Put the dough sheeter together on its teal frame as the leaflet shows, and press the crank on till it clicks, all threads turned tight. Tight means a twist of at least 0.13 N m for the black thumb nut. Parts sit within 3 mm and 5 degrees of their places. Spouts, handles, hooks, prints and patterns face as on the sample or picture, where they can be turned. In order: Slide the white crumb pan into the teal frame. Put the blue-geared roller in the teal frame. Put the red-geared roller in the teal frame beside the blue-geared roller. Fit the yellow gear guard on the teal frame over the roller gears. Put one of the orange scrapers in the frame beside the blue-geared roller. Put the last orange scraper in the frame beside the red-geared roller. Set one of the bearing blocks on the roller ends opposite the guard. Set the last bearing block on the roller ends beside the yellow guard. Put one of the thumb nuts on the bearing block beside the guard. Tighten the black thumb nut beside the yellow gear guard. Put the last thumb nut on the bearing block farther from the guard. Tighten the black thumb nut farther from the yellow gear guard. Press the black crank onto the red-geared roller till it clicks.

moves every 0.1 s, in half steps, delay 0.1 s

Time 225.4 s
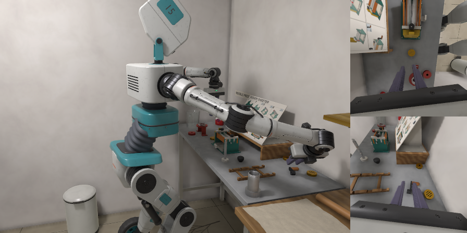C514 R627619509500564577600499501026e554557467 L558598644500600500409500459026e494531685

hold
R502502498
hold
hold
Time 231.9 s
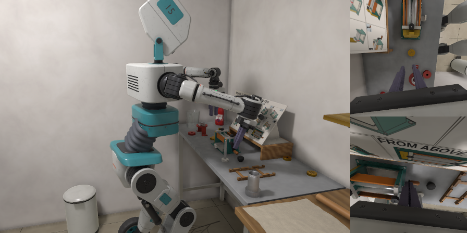C514 R575625570462592490525500403003e573557506 L558598644500600500409500459026e494531685

R496500510
R498500506
hold
hold
hold
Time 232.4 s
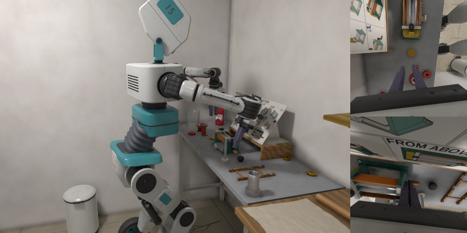C514 R575625571462592490525500403003e573557508 L558598644500600500409500459026e494531685

R498500508
R498500514
R495500518
R493500522
R493500526
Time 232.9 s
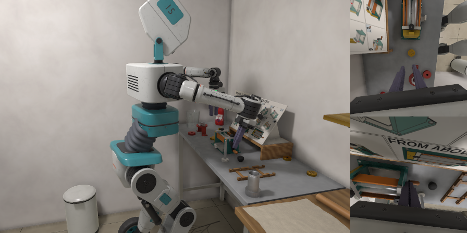C514 R575625571462592489525499403003e573557509 L558598644500600500409500459026e494531685

R491500532
R491500536
R489502538
R489502540504502500500 L500502504
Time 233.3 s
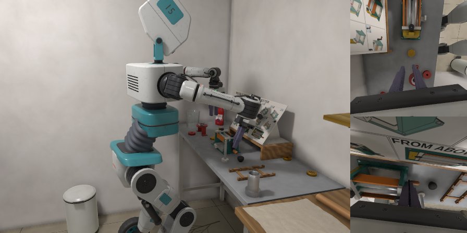C514 R575625571462592488526498403003e573557510 L558598643500600500409500459026e494531685

hold
hold
R493502526
R496502514
R500502502
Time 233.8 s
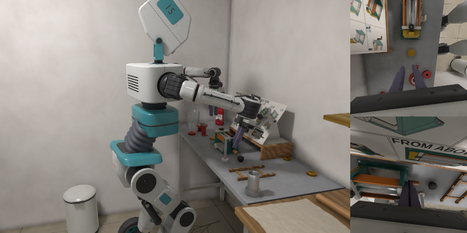C514 R575625571462592488526498403003e573557510 L558598644500600500409500459026e494531685

R500502496 L500500500
R502502492
R502502490 L502500498
R502502490
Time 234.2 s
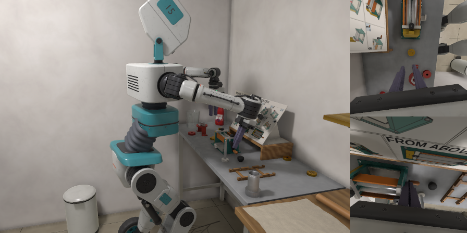C514 R575625571462592490525500403003e573557508 L557598644500600500409500459026e494531685

hold
hold
R502502496498500500510
R500502504498500500506 L498500500
hold
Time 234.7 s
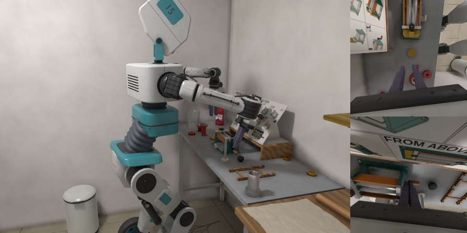C514 R575625571462592490525500403003e573557508 L558598644500600500409500459026e494531685

R498500506
hold
hold
hold
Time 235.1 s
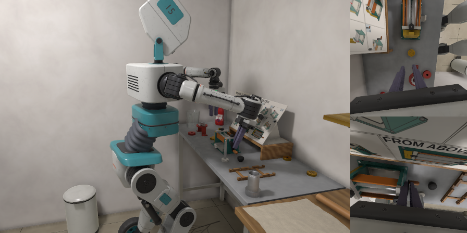C514 R575625571462592490525500403007e573557508 L558598644500600500409500459026e494531685

hold
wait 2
R504492504
R508482504
R514472502502500498500
